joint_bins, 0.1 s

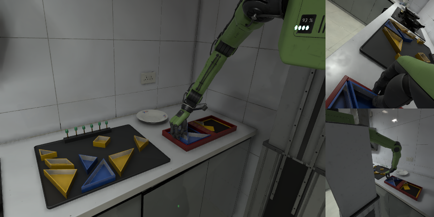R joints -57 49 74 18 48, 82 -483 46, -4 2 -100, 100 3 -4, 0, tips 14 38 125, 24 52 125, 7 54 125, -10 43 56. Torso joints 909. Base. Camera 674 220 550, -53 -77 -36, -83 55 6

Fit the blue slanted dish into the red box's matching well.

128 128 128 128 128 9 128 127 128 128 129 128 128 129 128 128 128 128 128 128 128 128
